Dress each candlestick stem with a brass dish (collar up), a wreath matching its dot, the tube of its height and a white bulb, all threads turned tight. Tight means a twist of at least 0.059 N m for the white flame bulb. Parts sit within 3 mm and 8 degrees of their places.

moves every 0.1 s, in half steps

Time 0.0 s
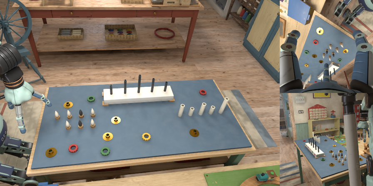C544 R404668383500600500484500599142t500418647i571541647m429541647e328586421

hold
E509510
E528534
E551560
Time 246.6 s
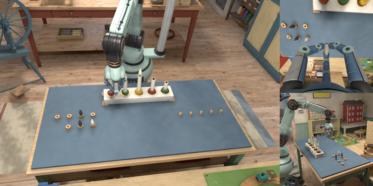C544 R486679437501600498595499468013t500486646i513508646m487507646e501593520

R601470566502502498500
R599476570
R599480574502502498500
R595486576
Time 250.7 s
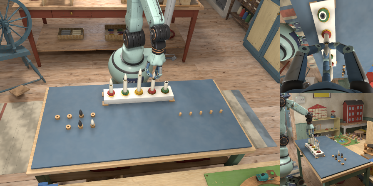C544 R531688478499600500452500412013t500486646i513507646m487507646e501586549

R502500500500610498500
R502500500500610500500
R502500500500610500500
R502500500500610498500
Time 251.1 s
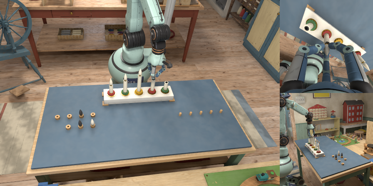C544 R532688477500600500401500488013t500487646i513507646m487507646e501586549

R502500500500608498500
R502500500500610500500
R502500500500610500500
R502500500500602500500t500507497i491495496m507494496
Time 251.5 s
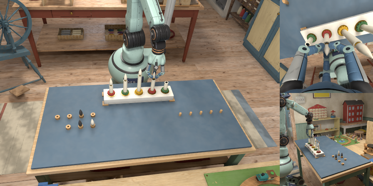C544 R532688477500600500424500565013t500487646i514507646m488508646e501586549

R500500500500564500500t500502499i497498499m502498499
R500500500500516500500t500499500i501501500m499500500
R500500500500490500500t500497500i502502500m497502500
R500500500500474500500
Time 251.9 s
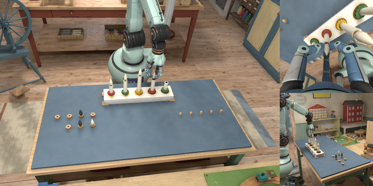C544 R532688477500600500442500581017t500484646i515508646m486508646e501586549

R500502500500438500500m498501500
R500500500500404500500t500499500
R500500500500390500500t500498500
R500500500500384500500i501501500m499500500
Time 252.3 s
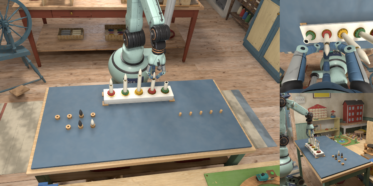C544 R532688477500600500405500530020t500483646i516509646m484509646e501586549

R500500500500386500500t500498501m499501501
R500500500500384500500m499501501
R500500500500386500500
R500500500500384500500t500499500m499500500
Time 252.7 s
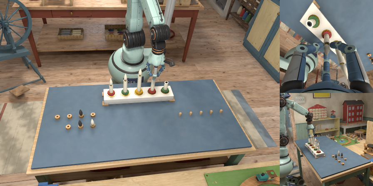C544 R532688477500600500410500456023t500481647i517510646m483510647e501586549

R500500500500386500500
R500500500498384500500
R500500500498386500500
R500500500500386502500
